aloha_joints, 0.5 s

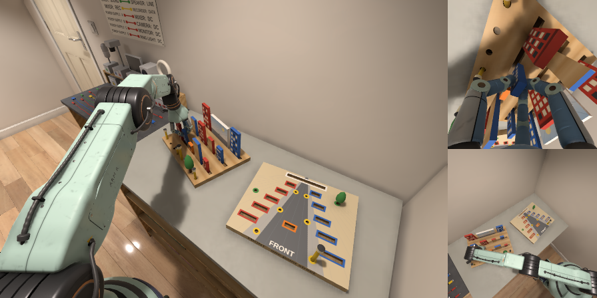R joints -38 69 39 -14 62 62, 586 414 98, 18 -6 -98, 93 -32 19, 8, tips 0 -21 146, 6 4 144, -5 4 145. Torso joints 302. Base. Camera 99 -220 683, 57 47 -67, 62 -79 -3
[-0.655, 1.199, 0.676, -0.245, 1.090, 1.086, 0.05, 0.000, -0.021, 0.146, 0.006, 0.004, 0.144, -0.005, 0.004, 0.145, 0.302, 0.000, 0.000, 0.000]

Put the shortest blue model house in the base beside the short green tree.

[-0.519, 0.902, 1.025, -0.196, 1.015, 0.863, 0.00, 0.000, -0.008, 0.140, -0.007, -0.004, 0.136, 0.007, -0.004, 0.136, 0.302, 0.000, 0.000, 0.000]
